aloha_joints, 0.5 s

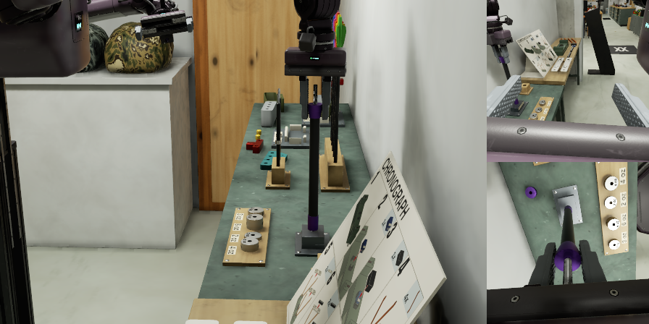R joints 112 24 -124 62 -77 29 47, 616 -236 272, 0 0 -100, -98 19 0, 27. L joints -49 54 48 139 -49 53 -138, 297 157 382, 9 -99 -7, -99 -8 -14, 110. Torso joints 781. Base. Camera 478 -1564 583, 0 96 -29, 100 0 -1
[-0.857, 0.942, 0.844, 2.432, -0.862, 0.918, -2.410, 1.00, 1.949, 0.411, -2.173, 1.080, -1.338, 0.508, 0.819, 0.24, 0.781, 0.000, 0.000, 0.000]

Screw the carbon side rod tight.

[-0.859, 0.940, 0.847, 2.434, -0.864, 0.919, -2.411, 1.00, 1.949, 0.410, -2.170, 1.079, -1.348, 0.508, 1.912, 0.00, 0.781, 0.000, 0.000, 0.000]
